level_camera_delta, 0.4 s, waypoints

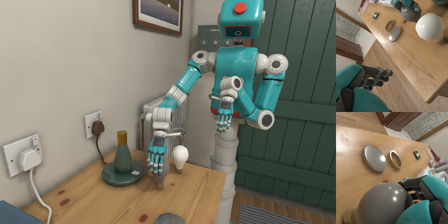R -14 341 522, -1 99 -10, -12 -10 -99, 53, tips 9 0 82, 14 63 83, 3 63 83, -8 59 80, -18 59 72. L 203 258 670, 0 100 0, 40 0 92, 63, tips 10 8 81, 14 -69 82, 3 -70 83, -8 -70 80, -19 -69 68. Camera 420, 1 30 95, 100 -3 0

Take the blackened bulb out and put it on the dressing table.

R500506500500500500485t502527497i499485500m500491500r500495500l500500500 L500500500500500500500
